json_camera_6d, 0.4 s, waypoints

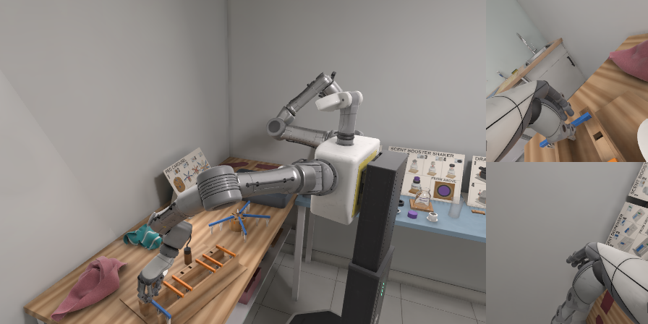R 419 -426 1762, -57 -37 73, 73 19 66, 104, tips 9 -10 133, 25 112 135, 7 113 135, -11 113 131. L -308 448 1036, -4 95 31, 63 -22 75, 15, tips 16 -35 134, 26 -66 135, 6 -66 135, -11 -44 71. Base. Camera 893, 0 -93 -36
{"right": {"position": [0.419, -0.426, 1.762], "rotation": [0.383, -0.910, -0.159, 0.725, 0.190, 0.662], "gripper": 0.104, "thumb": [0.009, -0.010, 0.133], "index": [0.025, 0.112, 0.135], "middle": [0.007, 0.113, 0.135], "ring": [-0.011, 0.113, 0.131]}, "left": {"position": [-0.308, 0.448, 1.036], "rotation": [-0.775, -0.227, 0.589, 0.630, -0.216, 0.746], "gripper": 0.015, "thumb": [0.016, -0.035, 0.134], "index": [0.026, -0.066, 0.135], "middle": [0.006, -0.066, 0.135], "ring": [-0.011, -0.044, 0.071]}, "base": [0.000, 0.000, 0.000]}

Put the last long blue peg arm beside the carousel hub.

{"right": {"position": [0.419, -0.426, 1.762], "rotation": [0.383, -0.910, -0.158, 0.725, 0.190, 0.661], "gripper": 0.104, "thumb": [0.009, -0.010, 0.133], "index": [0.025, 0.112, 0.135], "middle": [0.007, 0.113, 0.135], "ring": [-0.011, 0.113, 0.131]}, "left": {"position": [-0.308, 0.468, 1.042], "rotation": [-0.776, -0.230, 0.587, 0.629, -0.214, 0.747], "gripper": 0.010, "thumb": [0.016, -0.038, 0.134], "index": [0.026, -0.064, 0.135], "middle": [0.006, -0.065, 0.135], "ring": [-0.011, -0.044, 0.069]}, "base": [0.000, 0.000, 0.000]}
